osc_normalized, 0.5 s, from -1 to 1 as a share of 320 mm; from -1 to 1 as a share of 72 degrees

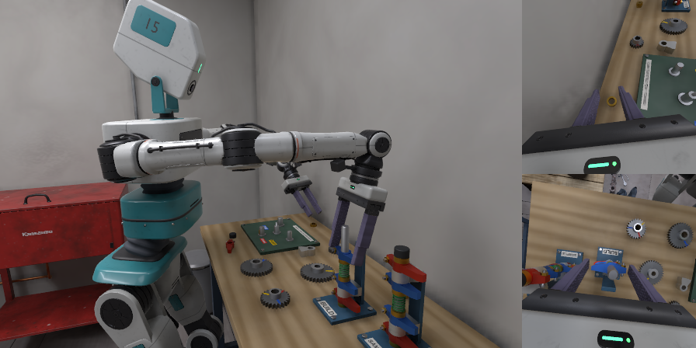R 579 -224 155, -23 -11 -97, -40 92 0, 93. L 524 357 62, 50 -50 -71, -70 -71 0, 46. Base. Camera 481 -966 491, -13 97 -20, 99 13 -3

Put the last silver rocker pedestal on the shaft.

[-0.023, 0.099, 0.306, 0.028, 0.003, 0.087, 0.17, 0.000, 0.000, 0.000, 0.000, 0.000, 0.000, 0.29, 0.000, 0.000, 0.000]
